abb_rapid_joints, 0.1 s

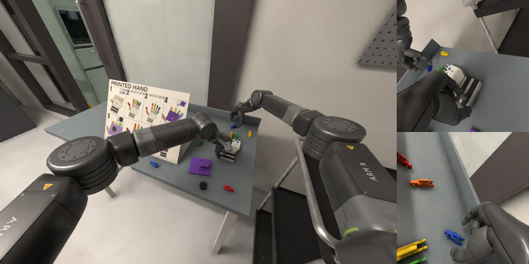R joints 99 40 -100 42 105 -49 -13, 712 -398 38, 0 0 -100, 98 20 0, 33, tips 15 14 124, 15 80 126, 6 44 74, -10 40 66, -22 39 60. L joints 95 -8 -92 65 85 -50 7, 505 -231 27, 0 -1 -100, -39 92 -1, 5, tips 15 -32 125, 16 -61 125, 6 -44 74, -10 -40 66, -21 -40 60. Torso joints 213. Base. Head -14 32. Camera 143 -24 471, 76 -20 -62, -24 -97 3
T_ROB_R: MoveAbsJ [99.2,40.2,-99.8,42.1,105.1,-49.1,-13.0], vmax, fine, tool0;
T_ROB_R: g_MoveTo 33.5;
T_ROB_R: Set_thumb [15.1,13.6,124.4];
T_ROB_R: Set_index [15.1,80.3,125.7];
T_ROB_R: Set_middle [6.3,43.7,74.0];
T_ROB_R: Set_ring [-9.7,40.4,66.0];
T_ROB_R: Set_little [-21.5,38.8,59.6];
T_ROB_L: MoveAbsJ [94.9,-8.0,-92.1,64.7,84.6,-50.0,7.2], vmax, fine, tool0;
T_ROB_L: g_MoveTo 4.7;
T_ROB_L: Set_thumb [14.8,-32.4,124.6];
T_ROB_L: Set_index [15.5,-60.5,125.2];
T_ROB_L: Set_middle [6.3,-43.7,74.4];
T_ROB_L: Set_ring [-9.9,-40.2,66.2];
T_ROB_L: Set_little [-21.5,-39.5,59.9];
Set_torso [213.2];
Set_base [0.0,0.0,0.0];
Set_head [-13.8,31.6];

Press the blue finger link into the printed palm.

T_ROB_R: MoveAbsJ [98.4,39.9,-99.6,41.6,105.0,-48.5,-13.0], vmax, fine, tool0;
T_ROB_R: g_MoveTo 18.9;
T_ROB_R: Set_thumb [15.1,24.1,124.4];
T_ROB_R: Set_index [15.1,68.2,125.8];
T_ROB_R: Set_middle [6.3,43.8,73.8];
T_ROB_R: Set_ring [-9.7,40.4,66.1];
T_ROB_R: Set_little [-20.9,39.5,58.7];
T_ROB_L: MoveAbsJ [94.8,-8.0,-92.3,64.6,84.7,-50.2,7.1], vmax, fine, tool0;
T_ROB_L: g_MoveTo 5.3;
T_ROB_L: Set_thumb [15.6,-32.5,125.0];
T_ROB_L: Set_index [15.5,-62.6,125.3];
T_ROB_L: Set_middle [6.2,-43.3,74.0];
T_ROB_L: Set_ring [-9.9,-40.3,66.2];
T_ROB_L: Set_little [-21.2,-39.5,60.0];
Set_base [-0.2,0.0,0.0];
